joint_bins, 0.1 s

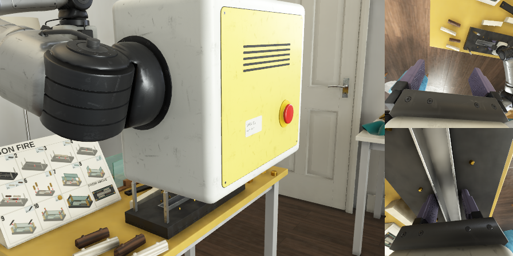R joints 32 65 -63 96 64 -67 -59, 415 -438 852, -1 0 -100, -100 0 1, 52. L joints 109 11 -85 95 110 -96 86, 447 -44 1313, 0 0 -100, 0 -100 0, 94. Torso joints 456. Base. Camera -336 508 1369, 60 -77 -23, -79 -61 -3

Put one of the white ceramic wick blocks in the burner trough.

132 127 130 130 129 122 129 140 128 128 128 128 128 128 128 255 128 128 128 128
